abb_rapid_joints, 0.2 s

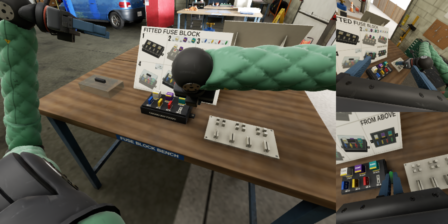R joints 102 9 -88 126 -115 96 103, 541 204 109, 60 13 -79, 21 -98 1, 8. L joints 5 55 55 134 -67 83 13, 442 483 305, 67 -69 -28, -62 -73 28, 110. Torso joints 488. Camera 130 52 408, 65 42 -63, 55 -84 0
T_ROB_R: MoveAbsJ [101.7,8.9,-87.7,125.5,-115.4,96.3,103.3], vmax, fine, tool0;
T_ROB_R: g_MoveTo 7.8;
T_ROB_L: MoveAbsJ [5.5,55.2,55.2,134.1,-66.7,83.0,13.0], vmax, fine, tool0;
T_ROB_L: g_MoveTo 110.0;
Set_torso [487.8];

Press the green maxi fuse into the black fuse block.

T_ROB_R: MoveAbsJ [101.1,4.0,-88.6,121.0,-116.7,95.9,103.9], vmax, fine, tool0;
T_ROB_R: g_MoveTo 0.0;
T_ROB_L: MoveAbsJ [5.5,55.3,55.2,134.1,-66.7,83.0,13.1], vmax, fine, tool0;
